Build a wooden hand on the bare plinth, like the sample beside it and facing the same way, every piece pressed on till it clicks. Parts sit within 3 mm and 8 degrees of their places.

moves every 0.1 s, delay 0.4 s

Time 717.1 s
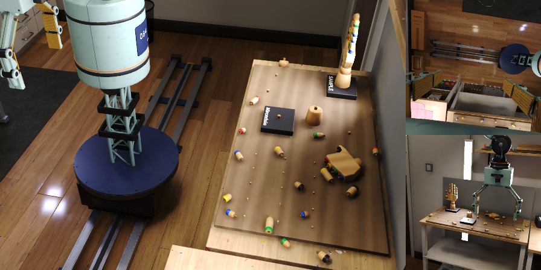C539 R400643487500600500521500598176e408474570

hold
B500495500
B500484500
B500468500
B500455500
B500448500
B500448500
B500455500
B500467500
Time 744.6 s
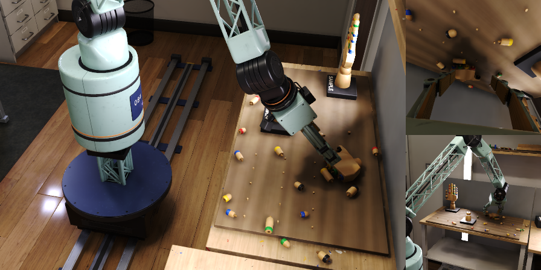C539 R582708486564575519474498596113e481554530

hold
hold
R506505501
R513512503
R518518505
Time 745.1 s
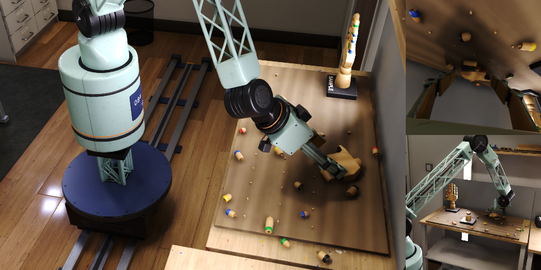C539 R583709481570569519475500597113e480558524

R517518505
R514514504
R510509503
R506506502
R504505501
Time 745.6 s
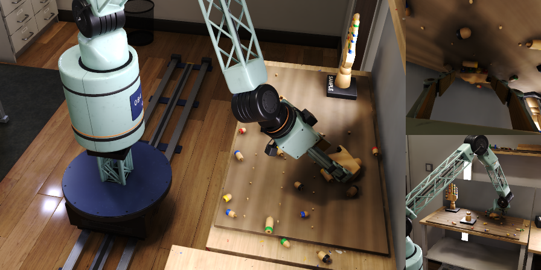C539 R589714482570569519475500597113e484562523

R503503500
hold
hold
hold
R500500500500500500460
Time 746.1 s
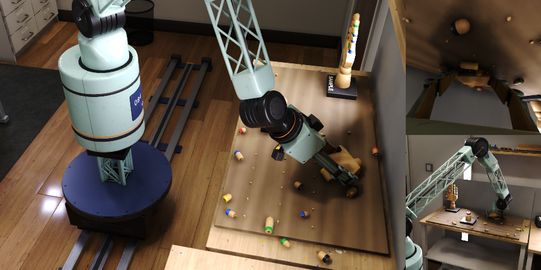C539 R593719483570569518475500597113e489566523

R500500500500500500460
R500500500500500500460
R500500500500500500460
R500500500500500500490
R500500500500500500490
R500500500500500500490
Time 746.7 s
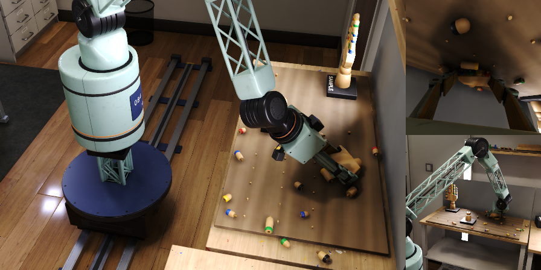C539 R593719483570569518475500597093e489566523

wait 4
R500488500
R499476502500500501500
R495471509501500506500
R492476517503499512500
R489480522504499516500
R487483523504500518500
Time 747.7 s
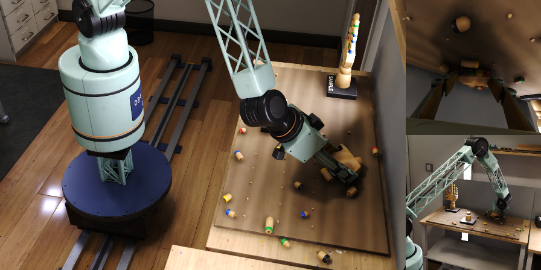C539 R593716483570569518475500597092e488565523

R486485525503500520500
R486485526503500521500
R485485527503501523500
R484485527503502524500
R482484529502502526500
